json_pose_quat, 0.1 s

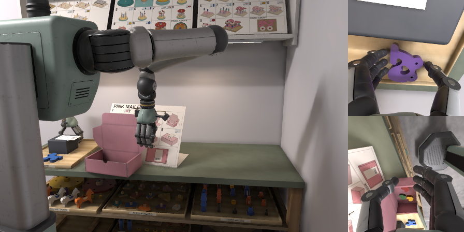R 399 -160 166, 7 3 -100, -100 2 -7, 30, tips 0 -25 145, 23 23 147, 0 23 147, -23 23 147. L 658 500 30, 0 1 -100, -25 97 1, 79, tips 0 50 145, 23 -46 147, 0 -47 147, -23 -46 147. Base. Camera -587 -683 508, 90 37 -21, 38 -93 -2
{"right": {"position": [0.399, -0.160, 0.166], "rotation": [0.036, -0.701, 0.712, -0.012], "gripper": 0.030, "thumb": [0.000, -0.025, 0.145], "index": [0.023, 0.023, 0.147], "middle": [0.000, 0.023, 0.147], "ring": [-0.023, 0.023, 0.147]}, "left": {"position": [0.658, 0.500, 0.030], "rotation": [0.001, 0.126, -0.992, -0.006], "gripper": 0.079, "thumb": [0.000, 0.050, 0.145], "index": [0.023, -0.046, 0.147], "middle": [0.000, -0.047, 0.147], "ring": [-0.023, -0.046, 0.147]}, "base": [0.000, 0.000, 0.000]}

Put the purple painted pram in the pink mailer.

{"right": {"rotation": [0.037, -0.701, 0.712, -0.012], "thumb": [0.000, -0.025, 0.146], "index": [0.023, 0.024, 0.147]}, "left": {"gripper": 0.064, "thumb": [0.000, 0.044, 0.145], "index": [0.023, -0.035, 0.147], "middle": [0.000, -0.036, 0.147], "ring": [-0.023, -0.035, 0.147]}}
